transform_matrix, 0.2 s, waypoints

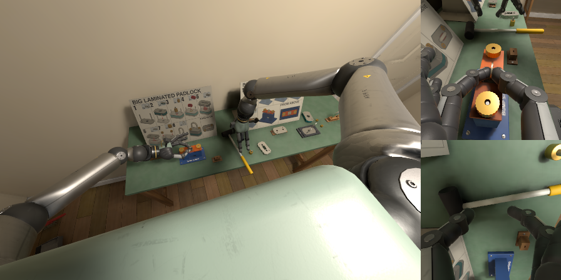R 500 -287 925, 0 5 -100, -100 -3 0, 43, tips 0 -31 145, 23 101 131, 0 30 146, -23 102 129. L 482 -5 953, 3 -94 -34, -100 -2 -4, 0, tips 0 9 144, 23 -77 145, 0 -6 146, -23 -78 145. Base. Head -16 58. Camera 121 -20 1600, 50 -15 -85, -28 -96 0
right matrix: 0.026 -1.000 -0.004 0.500 -0.998 -0.026 0.049 -0.287 -0.049 0.003 -0.999 0.925; gripper: 0.043; thumb: 0.000 -0.031 0.145; index: 0.023 0.101 0.131; middle: 0.000 0.030 0.146; ring: -0.023 0.102 0.129
left matrix: -0.031 -0.999 0.033 0.482 -0.341 -0.020 -0.940 -0.005 0.939 -0.040 -0.340 0.953; gripper: 0.000; thumb: 0.000 0.009 0.144; index: 0.023 -0.077 0.145; middle: 0.000 -0.006 0.146; ring: -0.023 -0.078 0.145
base: 0.000 0.000 0.000
head: -0.286 1.021

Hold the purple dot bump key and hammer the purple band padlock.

right matrix: -0.473 -0.881 0.018 0.448 -0.880 0.474 0.045 -0.290 -0.048 0.005 -0.999 0.917; index: 0.023 0.103 0.129; middle: 0.000 0.030 0.147; ring: -0.023 0.103 0.129
left matrix: -0.036 -0.999 0.027 0.482 -0.340 -0.013 -0.940 -0.005 0.940 -0.043 -0.339 0.953; thumb: 0.000 -0.008 0.136; index: 0.023 -0.077 0.146; middle: 0.000 0.023 0.129; ring: -0.023 -0.077 0.146
base: 0.000 0.001 0.000
head: -0.284 1.019
